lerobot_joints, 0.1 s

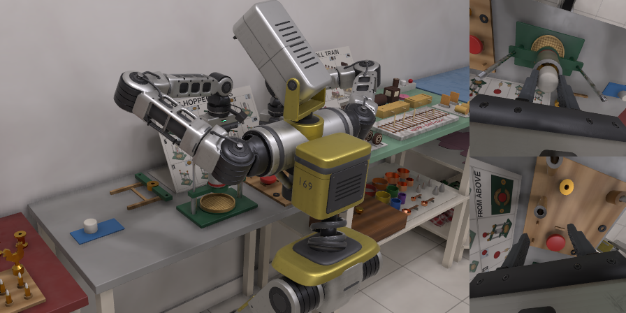R joints 113 57 -116 117 -82 79 116, 390 -239 119, 0 0 -100, -86 -50 0, 68. L joints 118 28 -100 119 114 -81 87, 322 58 198, -1 0 -100, 0 100 0, 33. Torso joints 324. Base. Camera -841 935 854, 71 -57 -42, -62 -79 3
{"right_j1.pos": 113.5, "right_j2.pos": 57.4, "right_j3.pos": -116.3, "right_j4.pos": 117.1, "right_j5.pos": -81.7, "right_j6.pos": 78.7, "right_j7.pos": 115.8, "right_grip.pos": 62, "left_j1.pos": 118.3, "left_j2.pos": 27.5, "left_j3.pos": -100.4, "left_j4.pos": 119.2, "left_j5.pos": 113.8, "left_j6.pos": -81.2, "left_j7.pos": 87.4, "left_grip.pos": 30, "t1.pos": 324.5, "forward.pos": 0.0, "left.pos": 0.0, "turn_left.pos": 0.0}

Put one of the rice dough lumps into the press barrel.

{"right_j1.pos": 113.4, "right_j2.pos": 57.4, "right_j3.pos": -116.4, "right_j4.pos": 117.1, "right_j5.pos": -81.7, "right_j6.pos": 78.6, "right_j7.pos": 115.8, "right_grip.pos": 62, "left_j1.pos": 117.8, "left_j2.pos": 27.3, "left_j3.pos": -102.4, "left_j4.pos": 120.0, "left_j5.pos": 112.3, "left_j6.pos": -79.2, "left_j7.pos": 87.7, "left_grip.pos": 30, "t1.pos": 325.3, "forward.pos": -0.1, "left.pos": 0.0, "turn_left.pos": 0.0}
